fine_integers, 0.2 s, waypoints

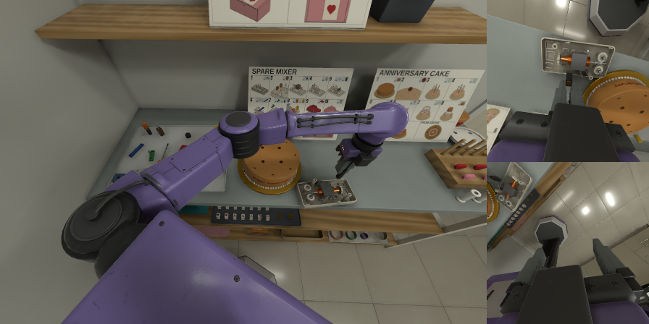R 341 -320 375, 0 0 -100, 0 -100 0, 94. L 549 -82 139, 0 0 -100, -55 84 0, 11. Base. Head 31 55. Camera 112 36 626, 49 30 -82, 52 -86 0
34126,-32028,37480,31416,-1,5,9400,54938,-8189,13929,-8953,30101,10,1078,0,0,0,5415,9621

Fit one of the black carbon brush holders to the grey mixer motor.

34129,-31930,37497,31419,-10,3,9400,55664,-9266,11403,-9944,29776,-115,0,-1,0,2,5393,9617
